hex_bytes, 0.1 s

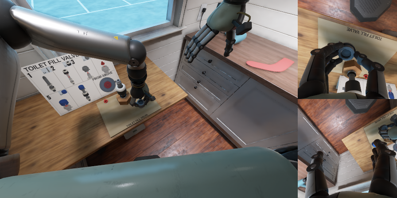R 220 226 361, 0 100 0, -99 0 -11, 126, tips 0 -75 145, 23 74 147, 0 74 147, -23 74 147. L -48 497 324, -1 100 1, -72 0 -69, 37, tips 0 25 144, 23 -18 145, 0 -30 147, -23 -19 145. Camera 1435, 0 82 57, 100 0 0

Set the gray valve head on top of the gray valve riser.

8008008008008008000008008008008008008008008008008008008007A580D6FA8007FB738D3B8008008008007F2800800800800800800800
